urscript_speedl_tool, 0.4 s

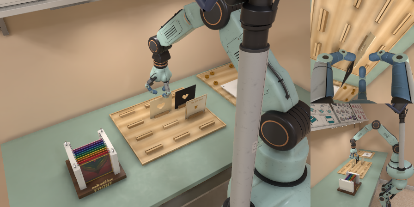R 1 733 987, -1 100 0, -49 -1 87, 35, tips 0 -26 133, 22 13 133, -22 13 133. Base. Camera 876, -2 62 78, 100 4 0

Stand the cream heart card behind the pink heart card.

speedl(in_tool([-0.001, 0.007, 0.018, 0.00, 0.00, 0.00]), a=5)
rq_move(203)
set_thumb([0.000, 0.017, 0.001])
set_index([-0.011, -0.008, 0.001])
set_middle([0.010, -0.008, 0.000])
set_base([0.000, 0.000, 0.000])
